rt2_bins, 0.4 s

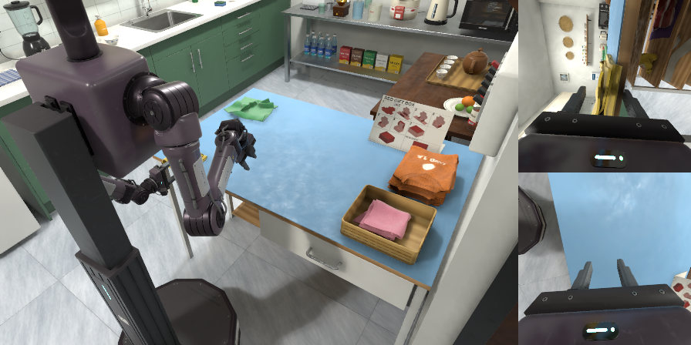R 445 -155 936, 40 0 -91, 91 -1 40, 46. L 389 206 814, 100 -8 0, 0 0 -100, 69. Base. Camera -403 -780 1739, 64 44 -63, 53 -85 -6

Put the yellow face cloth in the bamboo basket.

0 128 128 128 128 128 128 149 130 128 139 128 128 128 163 128 128 128
